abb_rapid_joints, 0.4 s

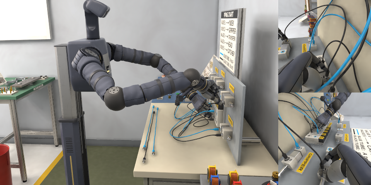R joints 56 51 -45 82 97 -52 -99, 684 -274 238, 76 5 -64, -6 100 0, 7, tips 13 32 125, 16 63 126, 7 45 64, -10 43 57, -22 41 52. L joints 76 22 -106 73 47 -8 -25, 685 1 73, 76 -5 -64, 7 100 0, 7, tips 14 -31 124, 16 -62 126, 7 -44 64, -10 -43 57, -22 -42 52. Torso joints 770. Base. Camera 472 -1475 604, -12 96 -26, 99 11 -3
T_ROB_R: MoveAbsJ [56.5,51.2,-45.1,82.1,97.5,-52.1,-98.7], vmax, fine, tool0;
T_ROB_R: g_MoveTo 6.9;
T_ROB_R: Set_thumb [13.2,32.0,124.9];
T_ROB_R: Set_index [16.1,63.0,126.2];
T_ROB_R: Set_middle [6.8,44.9,63.6];
T_ROB_R: Set_ring [-9.9,42.7,56.8];
T_ROB_R: Set_little [-22.2,41.5,51.7];
T_ROB_L: MoveAbsJ [76.0,22.2,-106.2,73.1,47.3,-8.5,-24.8], vmax, fine, tool0;
T_ROB_L: g_MoveTo 7.4;
T_ROB_L: Set_thumb [14.1,-30.7,124.5];
T_ROB_L: Set_index [16.2,-62.1,126.3];
T_ROB_L: Set_middle [6.7,-44.1,64.3];
T_ROB_L: Set_ring [-9.7,-42.7,56.8];
T_ROB_L: Set_little [-21.8,-41.6,51.6];
Set_torso [769.9];
Set_base [0.0,0.0,0.0];

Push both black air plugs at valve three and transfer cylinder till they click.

T_ROB_R: MoveAbsJ [56.5,51.1,-45.1,82.1,97.5,-52.1,-98.7], vmax, fine, tool0;
T_ROB_R: g_MoveTo 6.5;
T_ROB_R: Set_thumb [14.9,32.5,124.1];
T_ROB_R: Set_index [15.5,61.5,125.5];
T_ROB_R: Set_middle [6.3,42.9,72.5];
T_ROB_R: Set_ring [-9.9,40.7,64.5];
T_ROB_R: Set_little [-21.1,39.1,58.5];
T_ROB_L: MoveAbsJ [76.0,22.2,-106.3,73.0,47.4,-8.4,-24.8], vmax, fine, tool0;
T_ROB_L: g_MoveTo 7.1;
T_ROB_L: Set_thumb [15.2,-32.4,124.5];
T_ROB_L: Set_index [15.3,-60.5,125.9];
T_ROB_L: Set_middle [6.3,-43.9,72.7];
T_ROB_L: Set_ring [-9.7,-40.4,65.0];
T_ROB_L: Set_little [-21.3,-39.6,58.4];
Set_base [-0.1,0.0,0.0];
